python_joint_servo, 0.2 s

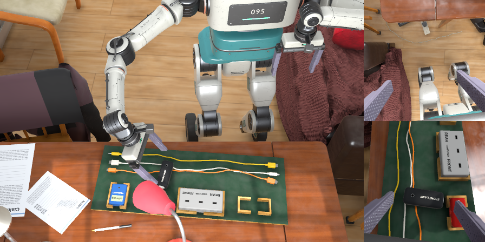R joints 73 56 -67 58 104 -85 -72, 566 -389 851, 13 45 -89, 95 -32 -3, 120. L joints 105 38 -78 128 -67 99 -87, 300 120 986, 0 0 -100, 0 -100 0, 128. Torso joints 295. Base. Camera 1251 -366 2113, -56 5 -83, 9 100 0
right.servo_j([1.279, 0.972, -1.177, 1.015, 1.818, -1.478, -1.249])
right.gripper.move(0.120)
left.servo_j([1.832, 0.659, -1.360, 2.228, -1.176, 1.729, -1.518])
left.gripper.move(0.128)
torso.move(0.295)
base.move(0.000, 0.000, 0.000)

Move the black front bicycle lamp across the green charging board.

right.servo_j([1.252, 0.965, -1.176, 1.018, 1.813, -1.449, -1.250])
